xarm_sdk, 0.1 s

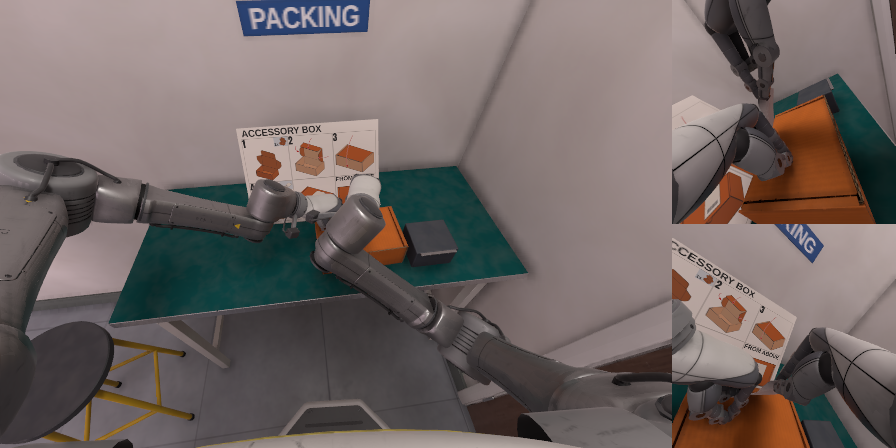R 596 -82 194, 40 -7 -91, 87 -29 40, 0, tips 17 44 134, 18 55 135, 7 49 68, -11 47 60. L 596 -34 95, 3 -29 -96, -43 86 -28, 0, tips 19 -49 131, 18 -57 136, 7 -47 69, -11 -45 61. Base. Head -3 50. Camera 131 -2 674, 64 -3 -77, -5 -100 0
right.set_servo_cartesian([595.5, -82.0, 193.6, 156.1, -3.5, 73.0])
right.set_gripper_position(0)
right.move_thumb(17.4, 43.6, 133.7)
right.move_index(18.1, 54.7, 135.0)
right.move_middle(6.9, 48.6, 67.9)
right.move_ring(-10.9, 46.9, 60.4)
left.set_servo_cartesian([596.0, -34.4, 94.6, -163.7, -5.6, -155.0])
left.set_gripper_position(0)
left.move_thumb(18.6, -49.3, 131.1)
left.move_index(17.9, -57.4, 136.2)
left.move_middle(6.9, -47.4, 69.0)
left.move_ring(-10.7, -44.8, 61.3)
base.move(0.0, 0.0, 0.0)
head.move(-2.9, 50.0)

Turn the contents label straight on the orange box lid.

right.set_servo_cartesian([596.6, -81.1, 200.7, 156.2, -3.4, 73.4])
right.move_thumb(18.4, 58.8, 127.9)
right.move_index(20.4, 40.8, 129.0)
right.move_middle(6.9, 48.3, 67.5)
right.move_ring(-10.9, 46.9, 60.5)
left.set_servo_cartesian([596.3, -34.8, 89.1, -164.0, -5.6, -154.9])
left.move_thumb(21.6, -75.3, 118.1)
left.move_index(24.8, -21.3, 116.7)
left.move_middle(6.9, -48.1, 68.0)
left.move_ring(-10.7, -46.8, 60.3)
head.move(-3.1, 50.0)
